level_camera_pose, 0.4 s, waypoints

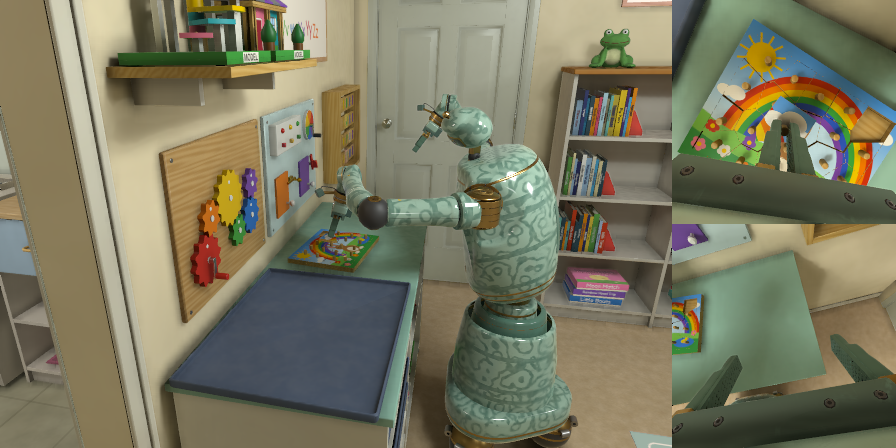R 334 388 1992, -54 83 14, 25 0 97, 110. L -23 604 1558, -30 95 -1, 4 2 100, 9. Base. Camera 686, 0 34 94, 100 1 0
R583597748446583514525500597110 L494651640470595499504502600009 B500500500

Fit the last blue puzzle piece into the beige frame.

L493652670469595498500502600000
